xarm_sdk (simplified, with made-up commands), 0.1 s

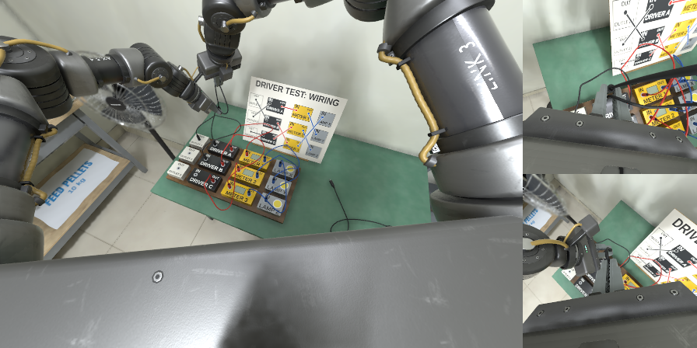R 670 84 379, 44 24 -87, 47 -88 0, 3. L 712 123 229, 30 -45 -84, -84 -54 0, 11. Base. Camera 119 -5 729, 48 -5 -87, -9 -100 0
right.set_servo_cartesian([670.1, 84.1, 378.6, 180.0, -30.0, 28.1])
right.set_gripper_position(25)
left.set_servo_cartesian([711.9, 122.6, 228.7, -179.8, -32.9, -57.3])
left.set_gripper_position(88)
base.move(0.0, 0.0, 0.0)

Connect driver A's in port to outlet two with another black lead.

right.set_servo_cartesian([667.8, 87.9, 376.2, 180.0, -30.0, 29.6])
right.set_gripper_position(0)
left.set_servo_cartesian([708.6, 128.5, 228.2, -179.7, -32.9, -57.3])
left.set_gripper_position(0)
base.move(0.1, 0.0, 0.0)
